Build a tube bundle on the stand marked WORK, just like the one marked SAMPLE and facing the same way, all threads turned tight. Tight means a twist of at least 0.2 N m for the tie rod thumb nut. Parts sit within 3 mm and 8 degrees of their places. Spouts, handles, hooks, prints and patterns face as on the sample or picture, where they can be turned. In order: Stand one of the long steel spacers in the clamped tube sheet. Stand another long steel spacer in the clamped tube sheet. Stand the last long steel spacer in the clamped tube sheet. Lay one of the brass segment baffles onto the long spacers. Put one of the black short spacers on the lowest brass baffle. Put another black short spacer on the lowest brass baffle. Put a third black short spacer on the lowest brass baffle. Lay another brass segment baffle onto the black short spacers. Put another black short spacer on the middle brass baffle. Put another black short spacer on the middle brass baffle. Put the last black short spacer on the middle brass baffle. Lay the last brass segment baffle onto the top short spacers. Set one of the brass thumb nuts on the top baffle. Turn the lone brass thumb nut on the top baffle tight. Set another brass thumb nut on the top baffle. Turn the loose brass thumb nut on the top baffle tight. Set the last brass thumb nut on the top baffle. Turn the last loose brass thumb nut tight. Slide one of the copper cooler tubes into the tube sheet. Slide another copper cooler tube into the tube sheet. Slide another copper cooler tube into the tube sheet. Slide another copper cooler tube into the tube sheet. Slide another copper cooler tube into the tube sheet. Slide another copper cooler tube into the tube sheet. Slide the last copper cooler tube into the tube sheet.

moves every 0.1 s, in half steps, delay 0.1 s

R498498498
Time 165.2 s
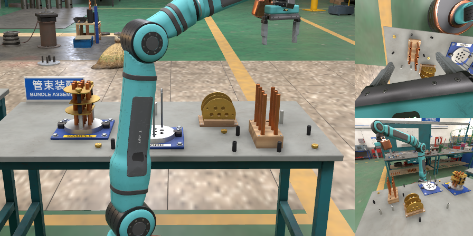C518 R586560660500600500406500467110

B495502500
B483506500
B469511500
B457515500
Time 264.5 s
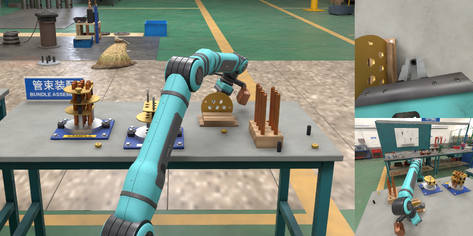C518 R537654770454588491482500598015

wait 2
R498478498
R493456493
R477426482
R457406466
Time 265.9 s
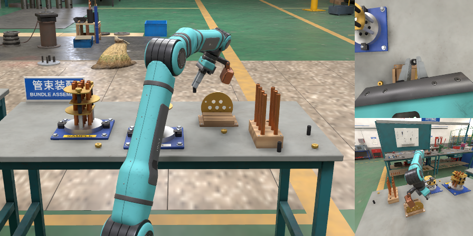C518 R513622750454588492482500598015

R413434399
R414438393
R417442389500500502500
R419446386
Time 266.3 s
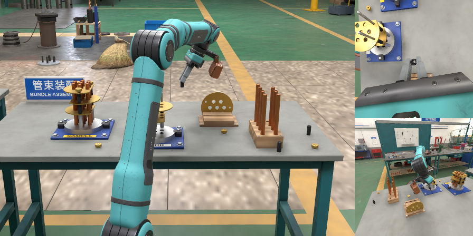C518 R501613736454588492482500598015

R424450382
R427454379
R433460376
R441466379
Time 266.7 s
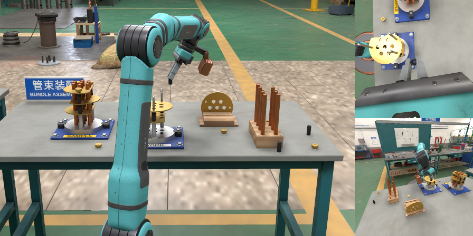C518 R489605718453588492482500598015

R458480399
R471494424
R486502455
R492502476
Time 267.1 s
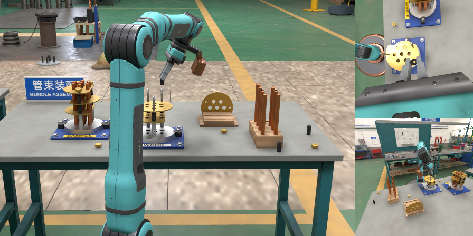C518 R481602701453588492482500598015

hold
hold
R499496496
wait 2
R500502498
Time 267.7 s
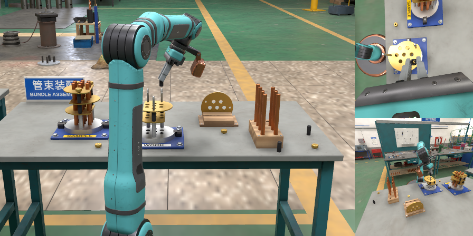C518 R480602699453588491482500598015

R500508498
R500516498
R500524498
R499534496500500498500
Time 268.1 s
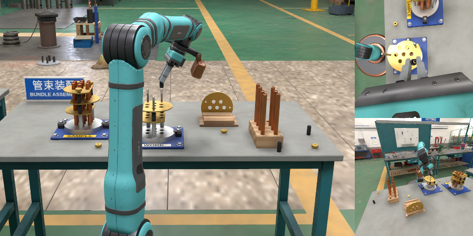C518 R480604699453588491482500598015

R499544496
R499556496503500496500
R498564498
R498556498
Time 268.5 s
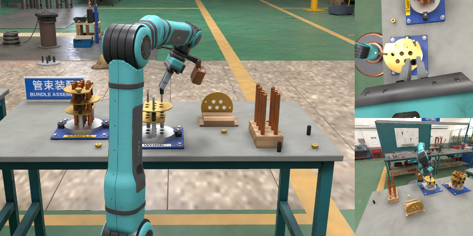C518 R480612699454588492482500598015

R498542498
hold
hold
hold
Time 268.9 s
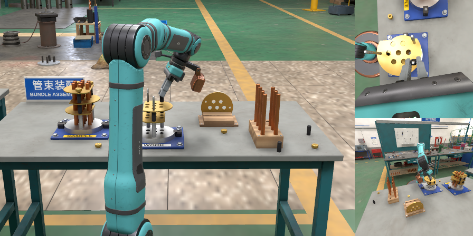C518 R480619699454589492482499598015

hold
R500500498500500500511
hold
hold
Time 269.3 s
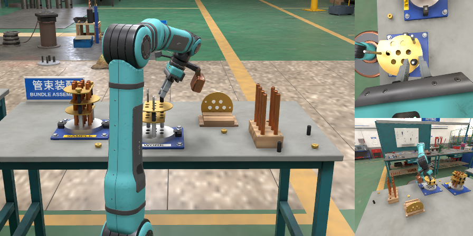C518 R480619699454589492482499598026

hold
R498494498
R498478498
R499454496
R505422493
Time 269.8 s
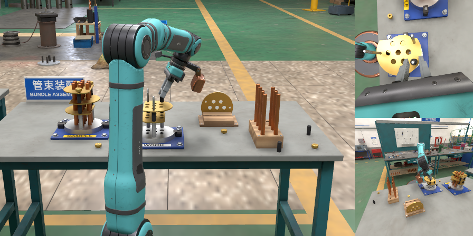C518 R480618699454589492482499598026

R515398484500502500510
R538392468500506500500
R562396452500510500500
R583412438500516500500
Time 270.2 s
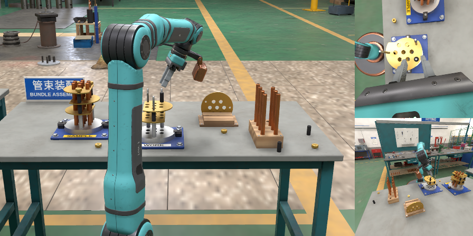C518 R483605697454589493483500599036

R596426430500522500500
R603442425500524500500
R608452422500526500500
R614464421498526500500
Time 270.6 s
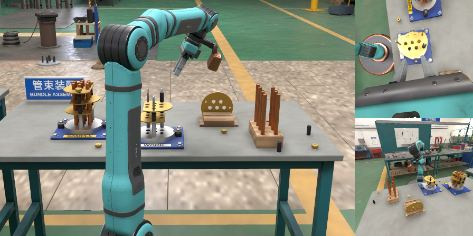C518 R497593687454589498494499600036

R616474422498526500500
R620484422498526500500
R622494425500526500500
R623502427500528500500
